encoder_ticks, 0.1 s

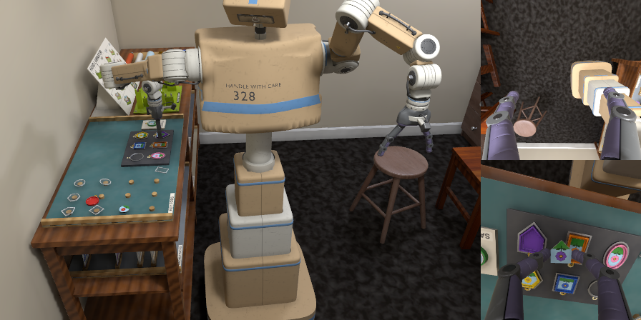R joints -59 58 -102 94 77 -16 51, -291 -400 66, 1 1 -100, 99 11 1, 30, tips 0 -23 146, 0 23 147. L joints 141 -14 131 110 49 38 -92, 358 387 345, 0 0 -100, 0 -100 0, 126, tips 0 75 146, 0 -74 147. Torso joints 595. Base. Camera 1364 -205 1070, -81 8 -58, 11 99 -1
1377,2704,890,3121,2920,1865,2625,30,0,-23,146,0,23,147,3653,1894,3536,3297,2609,2481,1000,126,0,75,146,0,-74,147,595,0,0,2048

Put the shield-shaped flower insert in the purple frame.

1340,2626,903,2972,2918,1880,2774,27,0,-22,146,0,22,147,3654,1893,3536,3297,2609,2481,1000,126,0,75,146,0,-74,147,595,0,0,2048
